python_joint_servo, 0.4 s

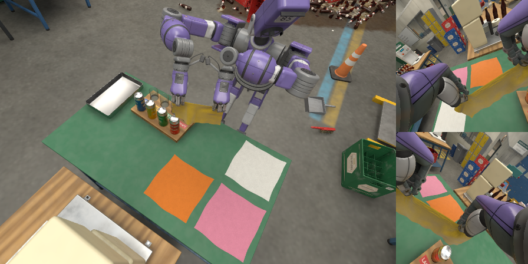R joints 140 47 -96 99 -89 66 -151, 559 -138 318, 1 0 -100, 91 42 1, 0, tips 13 44 122, 20 54 126, 4 56 124, -13 50 122. L joints 139 17 -91 100 78 -102 103, 505 4 317, 1 0 -100, -91 -42 -1, 0, tips 15 -38 124, 24 -48 125, 3 -46 125, -12 -47 122. Torso joints 444. Base. Camera 1053 206 1035, -47 -24 -85, -54 84 6
right.servo_j([2.436, 0.825, -1.676, 1.721, -1.554, 1.156, -2.630])
right.gripper.move(0.000)
right.move_thumb(0.013, 0.044, 0.122)
right.move_index(0.020, 0.054, 0.126)
right.move_middle(0.004, 0.056, 0.124)
right.move_ring(-0.013, 0.050, 0.122)
left.servo_j([2.434, 0.297, -1.585, 1.737, 1.362, -1.786, 1.798])
left.gripper.move(0.000)
left.move_thumb(0.015, -0.038, 0.124)
left.move_index(0.024, -0.048, 0.125)
left.move_middle(0.003, -0.046, 0.125)
left.move_ring(-0.012, -0.047, 0.122)
torso.move(0.444)
base.move(0.000, 0.000, 0.000)

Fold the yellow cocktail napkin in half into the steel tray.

right.servo_j([2.436, 0.828, -1.676, 1.721, -1.553, 1.156, -2.633])
right.move_thumb(0.017, 0.059, 0.116)
right.move_index(0.019, 0.040, 0.120)
right.move_middle(0.005, 0.052, 0.122)
left.servo_j([2.434, 0.296, -1.585, 1.737, 1.362, -1.787, 1.798])
left.move_thumb(0.017, -0.057, 0.116)
left.move_index(0.019, -0.036, 0.119)
left.move_middle(0.005, -0.041, 0.122)
base.move(-0.002, -0.006, 0.004)
